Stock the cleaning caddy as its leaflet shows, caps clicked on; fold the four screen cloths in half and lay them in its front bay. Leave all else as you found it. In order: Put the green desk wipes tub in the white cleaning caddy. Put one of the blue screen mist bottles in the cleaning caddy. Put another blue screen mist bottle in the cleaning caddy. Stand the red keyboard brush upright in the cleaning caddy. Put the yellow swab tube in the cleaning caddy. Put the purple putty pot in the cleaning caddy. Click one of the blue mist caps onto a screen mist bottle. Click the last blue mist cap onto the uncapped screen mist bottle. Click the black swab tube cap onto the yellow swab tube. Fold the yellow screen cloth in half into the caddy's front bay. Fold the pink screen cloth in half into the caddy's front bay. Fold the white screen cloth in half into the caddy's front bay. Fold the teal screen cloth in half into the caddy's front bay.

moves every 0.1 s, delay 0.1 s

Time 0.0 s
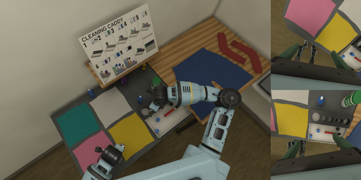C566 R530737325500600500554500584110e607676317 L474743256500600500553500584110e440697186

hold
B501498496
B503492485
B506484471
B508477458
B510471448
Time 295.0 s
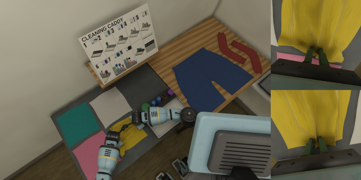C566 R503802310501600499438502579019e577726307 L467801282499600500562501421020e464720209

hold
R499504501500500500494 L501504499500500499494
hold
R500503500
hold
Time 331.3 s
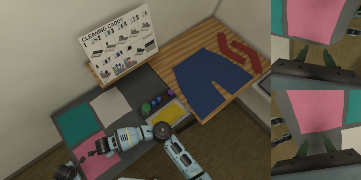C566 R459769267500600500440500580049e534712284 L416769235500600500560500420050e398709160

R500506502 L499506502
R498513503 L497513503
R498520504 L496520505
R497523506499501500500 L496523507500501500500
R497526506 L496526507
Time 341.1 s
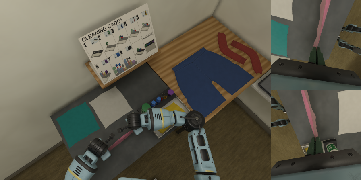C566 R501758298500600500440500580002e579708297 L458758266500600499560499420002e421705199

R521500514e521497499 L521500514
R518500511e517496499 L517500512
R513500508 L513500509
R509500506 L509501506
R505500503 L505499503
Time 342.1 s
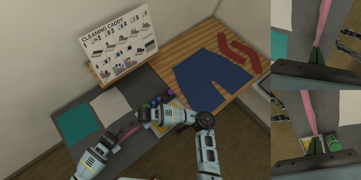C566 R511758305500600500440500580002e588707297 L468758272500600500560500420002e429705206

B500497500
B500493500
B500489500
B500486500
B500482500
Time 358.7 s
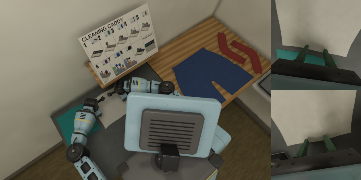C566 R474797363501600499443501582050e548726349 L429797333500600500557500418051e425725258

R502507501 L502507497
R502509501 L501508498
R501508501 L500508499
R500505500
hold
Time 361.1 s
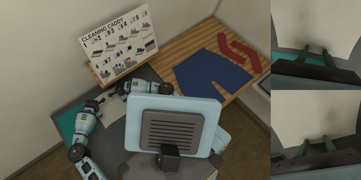C566 R475802364501600498443502582050e547729348 L430801332499600500557501418049e426727257

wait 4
L500504500499500499500
R500504500500500500493 L500503500499500499496
L501504500
R501503499499499500495 L501504499500500500493
hold
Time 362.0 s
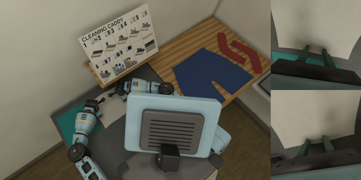C566 R475802364501600499443501582040e548729348 L429801333500600500557500418039e426727258

R501504500500499500494 L501504499499499499495
hold
R501504500499500499495 L501504499499499500494
R501504500499500499500
R500504500500499499493 L501504499500500499494
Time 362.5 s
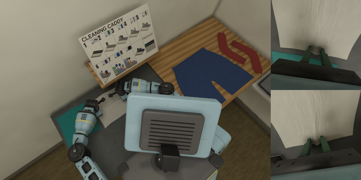C566 R475802364501600498442502581030e548729348 L430801333500600500558500419029e426727258

L501504499500500499500
R501503499500499500495 L501504499499499500495
hold
R501504500499500500495 L501504499499500500493
L501504499500500499500
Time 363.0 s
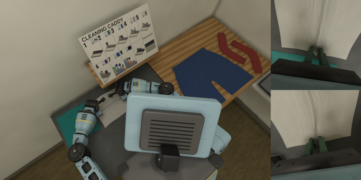C566 R475802363501600499441501580015e548729348 L430801333500600500559500419014e426727258

R500504500500499499494 L501504499500499499496
hold
R501504499500500500497 L500504500499499500497
R501504499499500500500
R501504499499499500500
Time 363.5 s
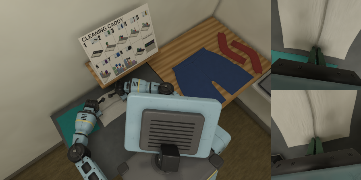C566 R475802364501600499440501580003e548729348 L430801333500600500560500420006e426727258

L501504500500500499495
hold
hold
hold
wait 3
R501501499502500501500 L501500499502500502500
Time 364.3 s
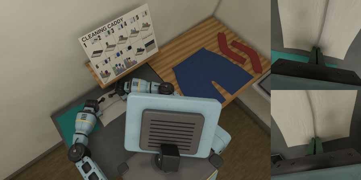C566 R475802364500600499439501580003e548729348 L430801333500600500560500420002e426727258

R501497499504500502500 L501496499504500503500
R502492498506501504500 L501491498506500505500
R501486498508501506500 L501486498508501506500
R501485498509501507500 L501485497509501506500
R501485498509501507500 L501485498509501506500
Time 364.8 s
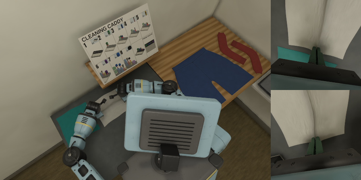C566 R475797363492599511441486579003e555727352 L430796332491599512559515421002e420725251

R501485498509501507500 L501486498509501507500
R501485498508501507500 L502485498508501507500
R502485497507501505500 L502484496507500505500
R504483496505501503500 L503483494505500503500
R504481494 L504482492502500502500
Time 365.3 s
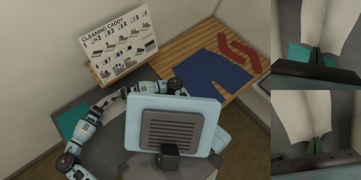C566 R476788361482595525445469577003e562725356 L431788330482595526556531423002e414722244

R505481493501499501500 L504480491
R504481491500499500500e504488504 L505480491e494487495
R505481491 L505481490500499500500
R505480491 L505481490
R505482490 L505481489
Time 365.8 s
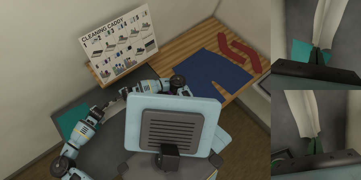C566 R478777357482595526444468577003e564719358 L434777325481595526556532424002e411716241

R504481489498499499500 L504480488498500499500
R504481488496499497500 L504482487496500497500
R503482488495499496500 L504482487495499496500
R503482487495499496500 L504482486495499496500
R503483486495500496500 L504483485494500496500
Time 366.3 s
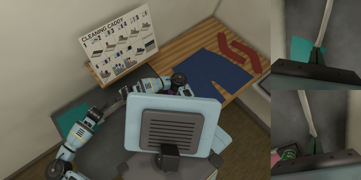C566 R480767351485597519442476578003e563715358 L436767318485597520558525423002e409712238

R503483485495500496500 L503483485494500496500
R503484485495500496500 L503484483494500496500
R504486483494500495500 L504485482494499496500
R504489480494500495500 L504489480494499496500
R504492479495500496500 L504492478495500497500e495493489
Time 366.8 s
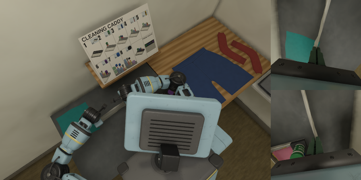C566 R482759342493599509440488579003e560712358 L439759309493599510560512421002e407708235

R504496477495500496500 L504495477495500497500
R504497477495500496500 L504497476495500496500
R504499479496500497500e493498498 L503499478495500496500
R503499482496500497500 L502499482496500497500
R503499486 L502499486497500498500
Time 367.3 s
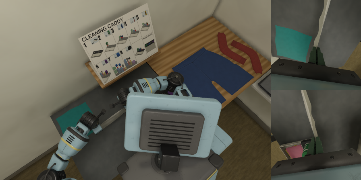C566 R484757330499600501440499580003e556711357 L440757297499600502561502420002e405707228

R502499491498500498500 L501500490497500499500
R501500495 L501500495
hold
L500500500
hold
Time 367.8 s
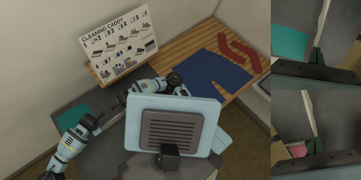C566 R484757328501600499440501580003e555712356 L441757295500600499561500420002e404707227

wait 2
B496497500
B488491500
B479484500
B471478500
B464473500
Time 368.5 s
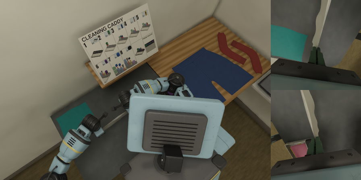C566 R491757326501600499440501580003e565712354 L448757293500600499561500420002e414707224

B459469500
B456466500
B454465501
B455466501
B457468500
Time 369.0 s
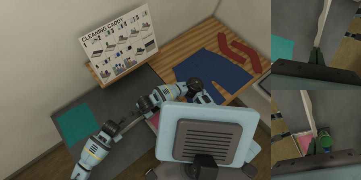C566 R519757318501600499440501580003e593712345 L476757285500600499561500421002e442707216

B462472500
B468476500
B476481500
B485488500
B494495500
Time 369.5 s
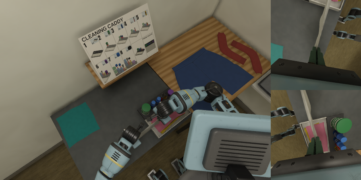C566 R541757311501600499440501580003e612712340 L497756279499600500561500421002e461707211

hold
hold
hold
hold
hold
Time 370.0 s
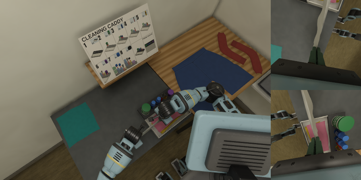C566 R541757311501600499440501580003e612712340 L497757279500600500561500421002e461707211

hold
hold
L500500500
hold
R501500501 L501500501
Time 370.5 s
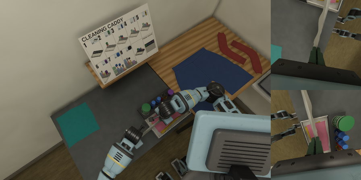C566 R541757311501600499440501580003e612712340 L498757279500600500561500421002e461707211

R505500506 L504500506
R509500512 L509500512
R514499518 L514499518
R518499522 L518499522
R519499523 L519499523
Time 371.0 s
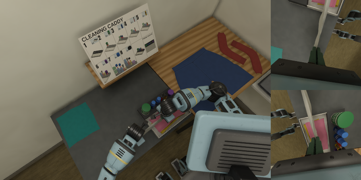C566 R545757317501600499440501580003e619712343 L502757284500600499561500421002e464707219

R519500523 L519500523
R519500523 L518500523
R519499523 L518500523
R519499523 L518499523
R519499523 L519499524e516496524
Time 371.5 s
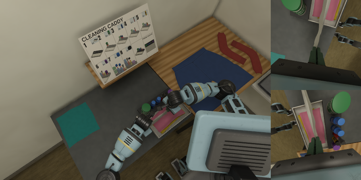C566 R556756330501600499440501580003e632711345 L512756297500600499561500421002e472707233

R519500523 L519499524e517496523
R519499523 L519499523e518498522
R519499524 L519499523e518500520
R519500523501500501500 L518500523501501500500e520499522
R518501523 L518501524e520499520
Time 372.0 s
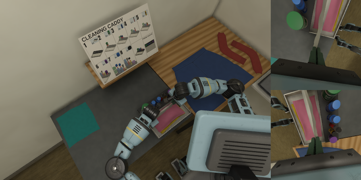C566 R566756343501600500440501580003e643711346 L522756310500600499561500420002e482706246

R517503523 L517503523e521500519
R515506521 L515507520e520501517
R512507517 L512508517
R509507513 L509507513
R506504509 L506505509500500499500
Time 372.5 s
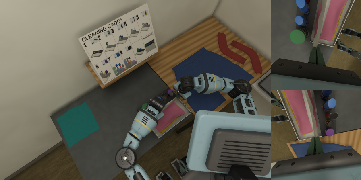C566 R574759353500600500440500580003e651711345 L530759320499600500560500420002e492707254

R503502504
hold
hold
R500500500
hold
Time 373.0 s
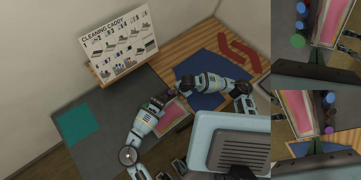C566 R575760355500600500440500580003e652711345 L531760322500600500560500420002e493707255

hold
hold
L500500500
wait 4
R500501500
R500503500 L500503500
R499506501499500500500 L500506501
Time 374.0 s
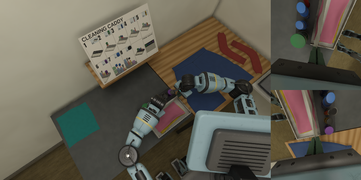C566 R575760355500600500440500580003e652712345 L531760322500600500560500420002e493708255

R499510501 L499509501
R499512501 L499512501
R499513501e500502500 L499513501
R500513501 L500513501
R501512500 L500513500
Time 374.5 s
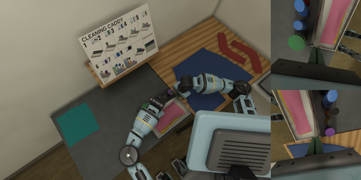C566 R574766355500600500440500580003e651713345 L531766323500600500560500420002e493711255

R501512499 L501513499500499501500
R502513497502500501500 L502512497502499502500
R503512496503500502500 L503511496503500503500
R504510495504500503500 L504510494504500503500
R505509494504500504500 L505509493504500503500
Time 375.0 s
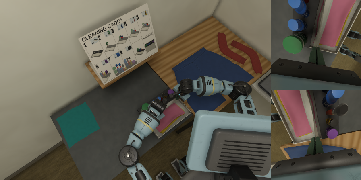C566 R576773354497600504440496580003e654716344 L532773321496600504560505420002e492714254

R505509493504500504500 L504509493505500503500
R505509493505500504500 L504509494505500503500
R505508493505500504500 L505509493505500504500e497500497
R505507493505500504500 L505508493505500504500
R505508493505500504500 L505507493505500504500
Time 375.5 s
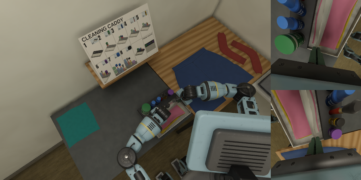C566 R579777350490599513441484579003e661718342 L535777317490599513560517421002e490715252

R505509493505500504500 L505509493505500504500
R505508493506500504500 L504508494506500505500
R505508493506500504500 L505507493506500504500
R505507493505500504500 L505507493505500504500
R505507493505500504500 L505507493505500504500
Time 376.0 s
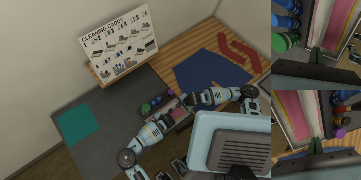C566 R581781347483596523442472576003e667720340 L538781314482596523558529424002e489717251

R505507493506500505500 L505507493506500505500
R506506492506500505500 L505507492506500505500
R506506492506500505500 L506506492506500505500
R505506492506500504500 L506506492506500505500
R505506492506500504500 L505506493506500505500
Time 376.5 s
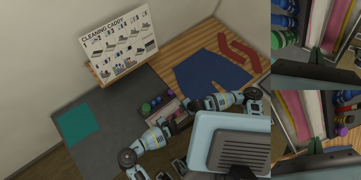C566 R584785343475591533445458573003e673722337 L541785310474591533554542428002e490720251

R506505493505500505500 L505506493506500504500
R506506492505500505500 L506506492506500504500
R506506492506500504500 L506506492506500505500e506503504
R505506492506500504500 L505506493506500505500e506502504
R505506492505500504500 L505506493506500504500
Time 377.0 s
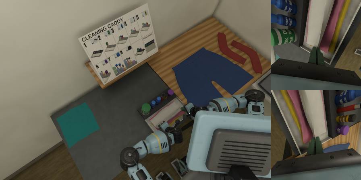C566 R587788339468584543449446567003e678725334 L544788306467584543550554433002e493722252

R505505493505500504500 L505506493505500503500
R505505494504500504500 L505504494504500503500
R503504495503500503500 L504503496503500503500
R502503497502500501500 L502503497502500502500
R501501499
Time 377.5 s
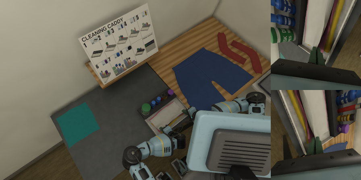C566 R589790336463579548452439563003e681727332 L546790303463579549547561437002e495725253

R500500500501500500500 L500500499
R500500500
hold
hold
R500499500500500500517 L500499500500500500518
R500498500
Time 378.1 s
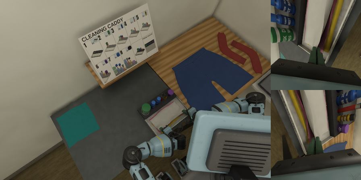C566 R589790335463579549452439563003e681727332 L546790303463579549548561437004e495725253

L500499500
R501499500 L500499500
R502496498499500500500 L502495498
R504491495 L503491495499500499500
R505486493498500498500 L505487493497500498500
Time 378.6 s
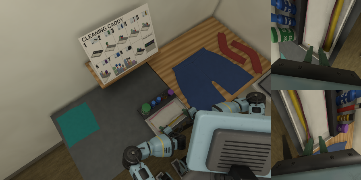C566 R590789335463579548452439563020e682726332 L547788302463579549548561437020e495724253

R506483492496500497500e501488503 L505484493496500497500
R504483495492500494500 L504482495492500495500
R503483497489501492500 L502482497489500492500
R499483499489500491500 L499482499489500491500
R496483500490500491505 L496482500489500492505
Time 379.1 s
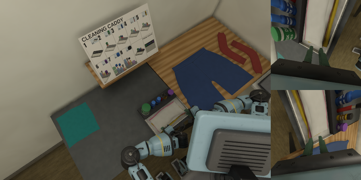C566 R592780332471588538448452571020e681720335 L549780299472588538553547430020e491720252

R492483500491500493500 L493482501491500493500e489487495
R489483500492500494506 L490483501492500494506
R487484500493500494500 L489484501493500495500
R486483501493500495503 L488483501493500495503
R487484501493500495500 L489483501493500495500
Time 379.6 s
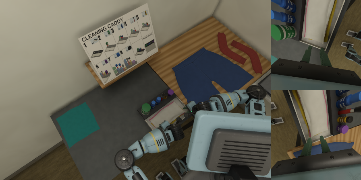C566 R587770332482596523443471577031e670717340 L544770300482596523558529424032e485714248

R487484500493500495504 L489483502493500495504
R487485500493500495500 L487485502493500495500
R485486500494500495500 L485487501494500495500
R482490500496500496500 L482491500496500497500
R479494499498500498503e474496505 L480495499497500498500
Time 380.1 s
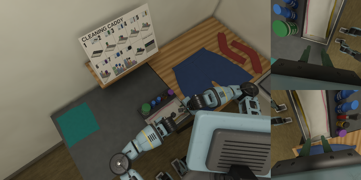C566 R579762332491599511441486579035e657715344 L537762300491599512559514421036e481711244

R479497499499500499500 L478498498
R478499499499500499500 L478499498499500499504
R478500499498500499500 L479500498499500499500
R478499499499500499503 L479499499498500499500
R478499499499500499500 L478499499
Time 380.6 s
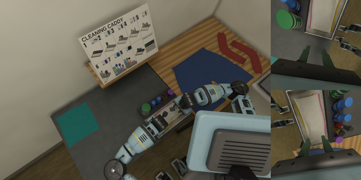C566 R568761331494599508440490580041e644715345 L525761299494599508560511421040e475710238

R478499499499500499500 L478499499499500499503
R478498499499500499500 L478499499499500499500
R478499499499500499503 L479499499498500499500
R478499499498500499500 L479499498498500499500
R478499499 L478499498499500499503
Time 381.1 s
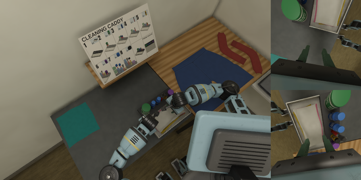C566 R556761330496600505440493580044e631715345 L513761299495600505560507420043e471710232

R478498499499500499500 L478499499499500499500e493495490
R478499499499500499503 L478498499499499499500
R478499499499500499500 L479498499498500499500
R478499499499501499500 L478499499498500499503
R478498499499500499500e478495495 L478499499499500499500
